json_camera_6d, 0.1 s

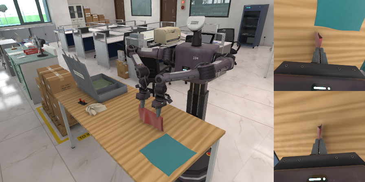R 44 123 1411, -5 93 37, 77 -20 61, 2. L 155 177 1289, -5 93 37, -76 20 -61, 2. Base. Camera 1674, -5 -89 -44
{"right": {"position": [0.044, 0.123, 1.411], "rotation": [-0.635, -0.313, 0.706, 0.771, -0.195, 0.607], "gripper": 0.002}, "left": {"position": [0.155, 0.177, 1.289], "rotation": [0.643, 0.309, -0.701, -0.765, 0.201, -0.612], "gripper": 0.002}, "base": [0.000, 0.000, 0.000]}

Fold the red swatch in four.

{"right": {"position": [0.046, 0.125, 1.417], "rotation": [-0.635, -0.314, 0.706, 0.770, -0.189, 0.609], "gripper": 0.000}, "left": {"position": [0.157, 0.179, 1.296], "rotation": [0.643, 0.310, -0.701, -0.764, 0.194, -0.615], "gripper": 0.005}, "base": [0.000, 0.000, 0.000]}
